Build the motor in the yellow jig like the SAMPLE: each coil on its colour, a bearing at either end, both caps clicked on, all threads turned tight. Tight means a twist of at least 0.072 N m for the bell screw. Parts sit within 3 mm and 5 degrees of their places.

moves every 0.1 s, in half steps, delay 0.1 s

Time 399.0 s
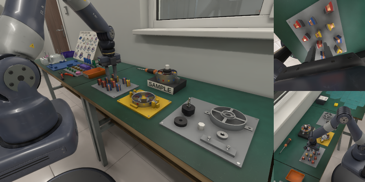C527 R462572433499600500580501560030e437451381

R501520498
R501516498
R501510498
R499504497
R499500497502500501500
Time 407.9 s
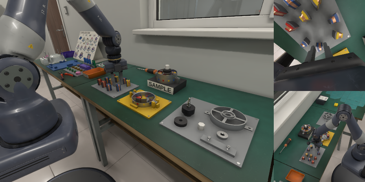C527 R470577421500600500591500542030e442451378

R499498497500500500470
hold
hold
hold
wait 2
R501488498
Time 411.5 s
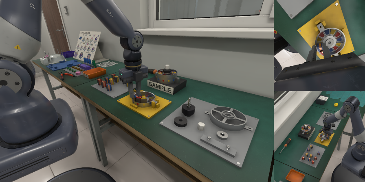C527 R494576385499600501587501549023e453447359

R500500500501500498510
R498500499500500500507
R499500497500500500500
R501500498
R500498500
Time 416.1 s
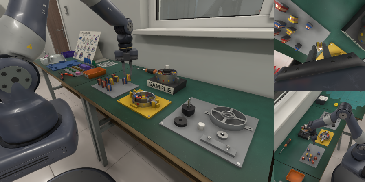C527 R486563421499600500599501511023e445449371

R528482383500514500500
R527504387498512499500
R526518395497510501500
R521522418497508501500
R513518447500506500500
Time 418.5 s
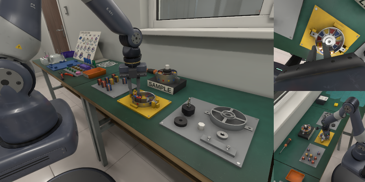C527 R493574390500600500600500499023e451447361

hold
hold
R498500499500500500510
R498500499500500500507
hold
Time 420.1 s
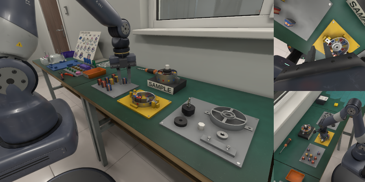C527 R477566406499600500597501524030e439444365

R401506596502454501500
R398512597501454503500
R403516594501456503500
R413520585500458500500
R425522572500464500500
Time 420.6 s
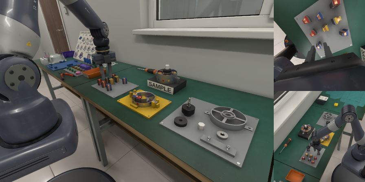C527 R454568430499600499581501559030e432447376

R448518550502476501500
R469510530501486503500
R487504513
R495502503502498501500
hold
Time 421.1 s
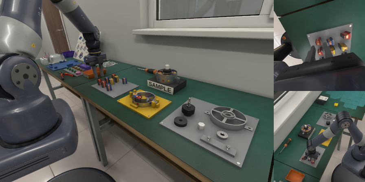C527 R441572442499600499567501574030e427452386

R501498498
hold
hold
hold
R503498497
hold
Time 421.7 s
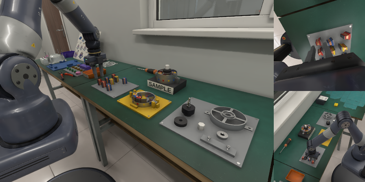C527 R441572442499600500567501574030e427452386

hold
hold
R498510499
R496520499500502500500
R499520497
R501516498
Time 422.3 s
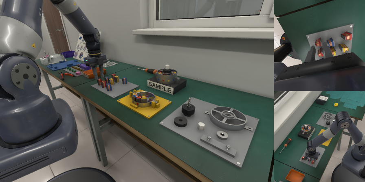C527 R441575442499600500568501574030e428453387

R501510498
R501504498
hold
R501500498500500500470
hold
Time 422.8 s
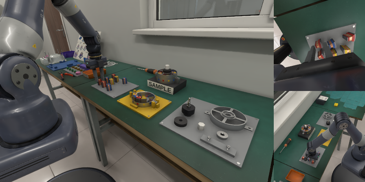C527 R442577442499600500568501573030e428454388

hold
hold
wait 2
R499488497
R499476497
R501458496500498500500
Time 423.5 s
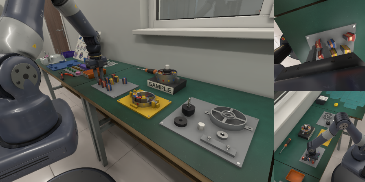C527 R441577442499600499568501573023e428454388

R509446492500492500500
R523438480500480500500
R539444465500464500500
R560454446500444500500
R577468433500428500500
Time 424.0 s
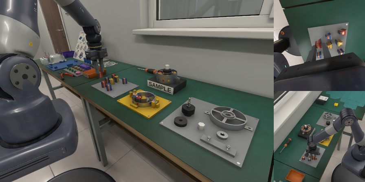C527 R446563438499600500556501583023e428447378

R589486422500418500500
R594500420500414500500
R597508416499410497500
R598512414499408497500
R595516416499410497500
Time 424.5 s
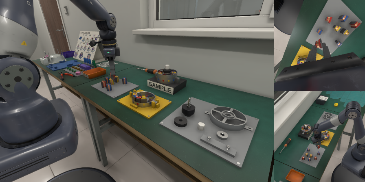C527 R472560416499600501476499597023e437443364

R595516418500412500500
R583516428500422500500
R570514441499434497500
R547512459499454497500
R529506476498474499500
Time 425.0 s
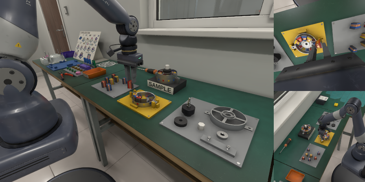C527 R492564398499600501421499562023e446445360

R514502490500488500500
hold
R499500497
hold
hold
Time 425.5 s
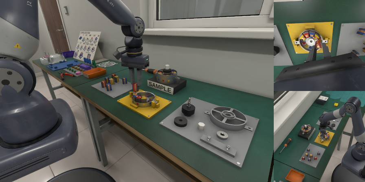C527 R495565395499600501414499551023e448446360

hold
hold
R497498501
hold
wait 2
R501508498
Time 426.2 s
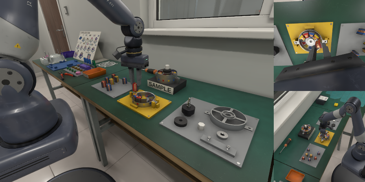C527 R495565395499600501414499551023e448445360

R501516498
R501524498
R501530498501500498500
R501532498
R500528500
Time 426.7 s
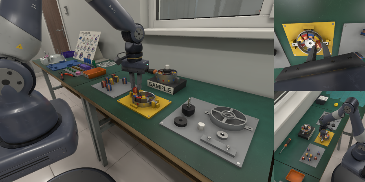C527 R496572395500600501414499551023e452448363

R500520500
R498514499
R499506497
hold
hold
R501500498500500500510
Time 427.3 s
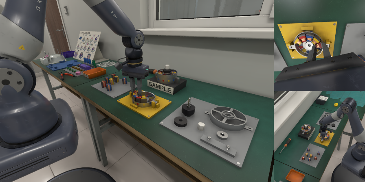C527 R495576395500600501414499551023e454449364

R500500500500500500507
hold
hold
R499494497
R499486497
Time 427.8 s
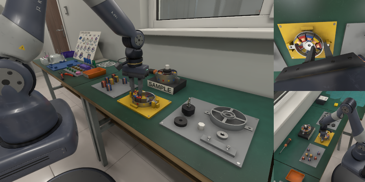C527 R496576395500600501414499551030e454449364

R496474501500496500500
R491464510500492500500
R477462526500480500500
R459466548500464500500
R437478570500446500500
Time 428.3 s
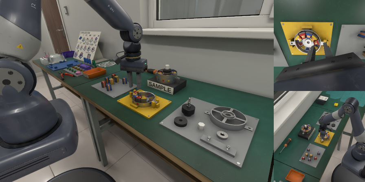C527 R492568399500600501409499541030e447446363

R422492588500434500500
R410504601500424500500
R409512603499422502500
R406514606499420502500
R408516605502420501500
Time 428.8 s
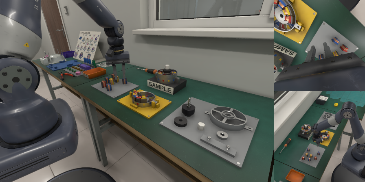C527 R473567422500600500401499484030e440448373

R412516599502424501500
R423516586502434501500
R440514567502450501500
R460510544501466503500
R480504521499482502500
